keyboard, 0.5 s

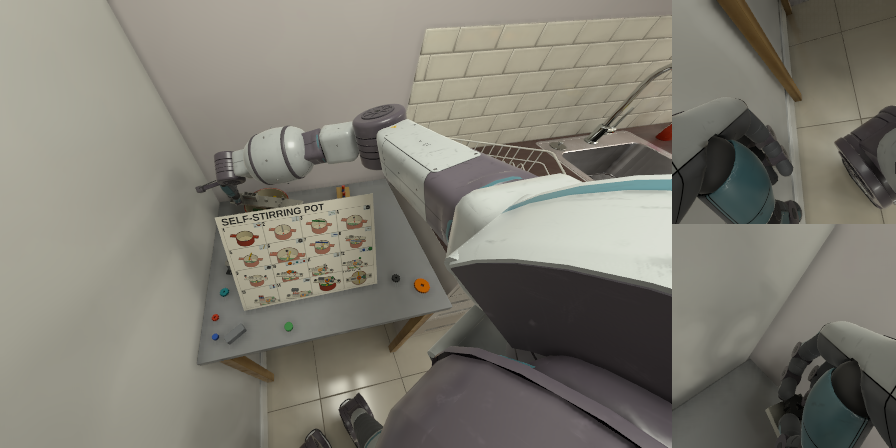R -395 644 648, -3 100 3, -52 -4 85, 4, tips 19 40 133, 32 73 134, 9 55 94. L -200 971 -176, 27 89 -36, 53 -45 -72, 30, tips 21 -33 153, 30 -83 154, 6 -83 155. Base. Head -36 51. Camera 1532, 0 78 63, 100 0 0

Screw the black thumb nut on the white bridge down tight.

R> z10 thumb 2 -8 1 index -4 11 2
